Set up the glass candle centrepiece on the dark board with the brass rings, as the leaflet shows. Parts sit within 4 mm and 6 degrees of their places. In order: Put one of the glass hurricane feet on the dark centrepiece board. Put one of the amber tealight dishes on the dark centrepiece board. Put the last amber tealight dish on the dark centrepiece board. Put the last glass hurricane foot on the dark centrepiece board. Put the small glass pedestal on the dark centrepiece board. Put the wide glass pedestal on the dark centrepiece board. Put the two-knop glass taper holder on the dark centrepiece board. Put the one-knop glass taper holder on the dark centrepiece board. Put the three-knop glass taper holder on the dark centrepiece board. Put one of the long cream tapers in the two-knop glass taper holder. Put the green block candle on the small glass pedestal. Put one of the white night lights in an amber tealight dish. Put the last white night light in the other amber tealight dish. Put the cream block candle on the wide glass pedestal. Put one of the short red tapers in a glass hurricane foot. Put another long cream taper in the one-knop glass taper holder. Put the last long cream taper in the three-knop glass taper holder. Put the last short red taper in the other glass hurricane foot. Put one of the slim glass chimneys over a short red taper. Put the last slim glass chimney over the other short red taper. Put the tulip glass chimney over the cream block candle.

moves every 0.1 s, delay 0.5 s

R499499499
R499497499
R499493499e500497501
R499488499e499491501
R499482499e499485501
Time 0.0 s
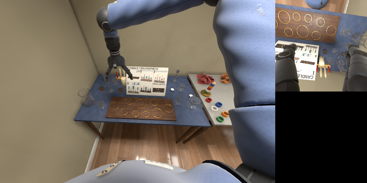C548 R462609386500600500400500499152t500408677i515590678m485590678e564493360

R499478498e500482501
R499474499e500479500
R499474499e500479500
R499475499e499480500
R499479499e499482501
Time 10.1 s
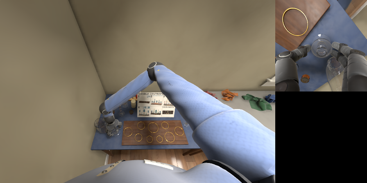C548 R442728332501600500422500437064t500456677i515543678m485543678e525584367

R499499499t500527493i500481496m500480496
Rt500527493i500480496m500479496
hold
hold
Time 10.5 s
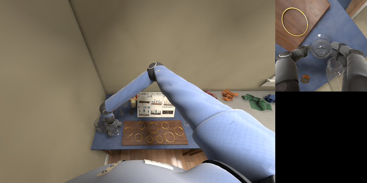C548 R442729332500600500422500437061t500457676i515541678m485542678e525584367

R500494499i500479496
R500488499
R502480499
R508472499
R522467500502500501500e524476509
R537469501503500502500e539473511
R548481502503500503500e550482509
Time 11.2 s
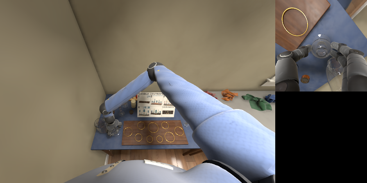C548 R442728332500600500422501437058t500460676i515540678m485541678e525584367

R551495504503500503500e554492506
R543507504502500502500e545502502
R530512503501500501500e532506500
R516513501e518508499
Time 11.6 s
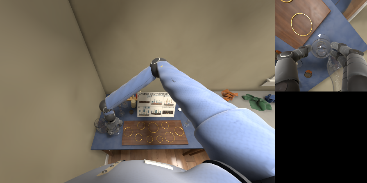C548 R446718332500600502422501437058t500460676i515540678m485541678e531576370

R507510500e509509498
R501506499e504505499
R500503498
hold
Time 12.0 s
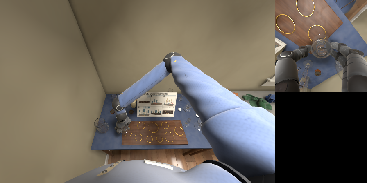C548 R465715334495600506422500437058t500460676i515540678m485541678e550572373

hold
hold
hold
hold
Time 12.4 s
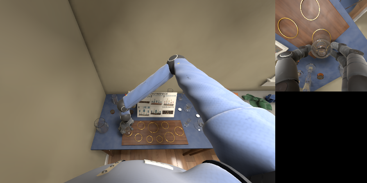C548 R470720335495600506422500437058t500460676i515540678m485541678e555575372

hold
R498499499
hold
hold
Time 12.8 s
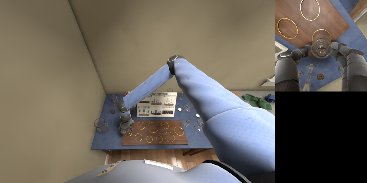C548 R470720335495600506422500437058t500460676i515540678m485541678e555575372

hold
R501500497
R504503495
R504504494
R503504495
R503502495
R503500495
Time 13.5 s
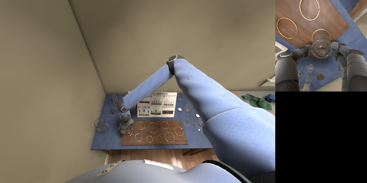C548 R470720335495600506422500437058t500460676i515540678m485541678e554576372

R501500497499500499500
R499501500497500498500
R496501502496500497500
R495500504496500496500
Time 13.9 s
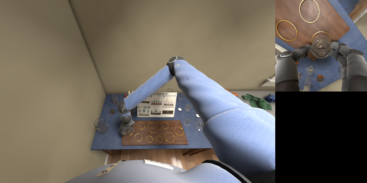C548 R472722333495600506422500437058t500460676i515540678m485541678e555577372

R496500502
R498500501499500499500
hold
hold
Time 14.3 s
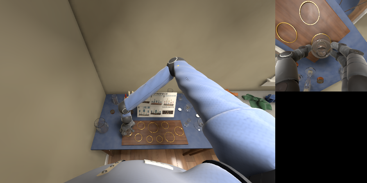C548 R472724332496600504422500437058t500460676i515540678m485541678e555578372

R499500499t500513497i500489498m500489498
R499500499t500499500i500499500m500499500
Rt500499500i500501500m500501500
Rt500498500i500503500m500503500
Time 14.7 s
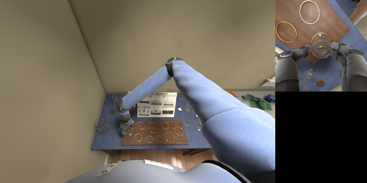C548 R472724333500600500422500437058t500460676i515540678m485541678e553578371

Rt500497500i500504500m500504500
Rt500493500i500507500m500507500
Rm500505500
Rt500496500i500503500m500502500
Rt500499500
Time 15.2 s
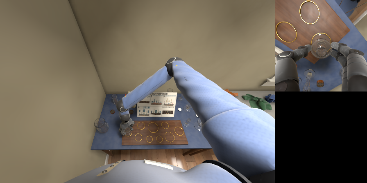C548 R471724333500600500422500437062t500457676i515541678m485542678e553578372

hold
hold
hold
R499495499
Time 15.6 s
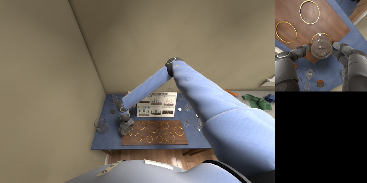C548 R471724333500600500422500437075t500451676i515548678m485548678e553578372

R499488499
R498478500e500482503
R496468502
R488464508
R476465518
R465469526e480475502
R459474531500501499500e475479501
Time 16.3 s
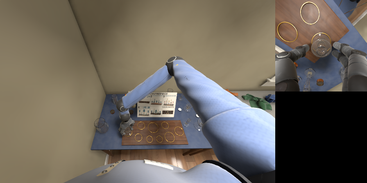C548 R471721333500600500422500437075t500451676i515548678m485548678e553577372

R457478532e472486499
R457481533500502500500e473490498
R457484532e472491498
R457487532501502500500e469495496
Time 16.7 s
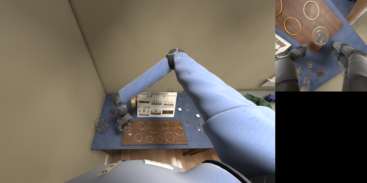C548 R465707339499600500422500437075t500451676i515548678m485548678e551566373

R455491532501502500500e466500495
R453494533501502501500e464501493
R458506534500502501500e465511493
R465511540501502501500e468512492
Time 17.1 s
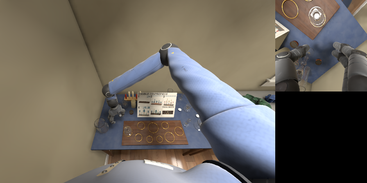C548 R448699353500600499421500439075t500451676i515548678m485548678e540560373

R476525540501502500500e473521491
R487531540
R495542534501502501500
R500548529
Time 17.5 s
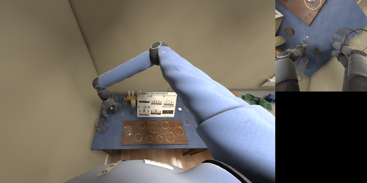C548 R429696366500600499419500441075t500451676i515548678m485548678e526558371

R502547521e493546491
R503541512e496543491
R503532504
R502522501502500500500
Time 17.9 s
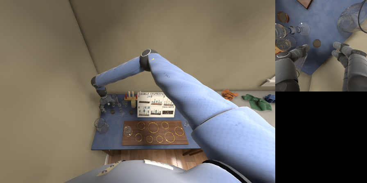C548 R420707384501600499418500443075t500451676i515548678m485548678e514565367

R501514499
R500506499
R501502499
hold
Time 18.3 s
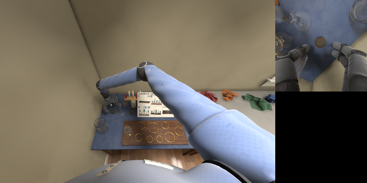C548 R420724392500600499417499444075t500451676i515548678m485548678e510581363

hold
hold
hold
hold
